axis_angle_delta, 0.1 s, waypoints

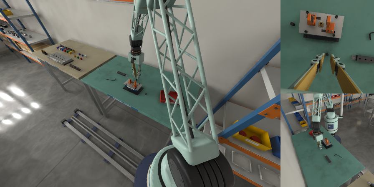R 831 -72 52, 0 0 -100, 79 61 0, 27. Base. Head -21 48. Camera 54 182 686, 63 -24 -74, -35 -94 0

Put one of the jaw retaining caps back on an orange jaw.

position: 0.0 0.0 -2.0
base: 0.0 0.0 -0.1
head: 0.2 -0.2
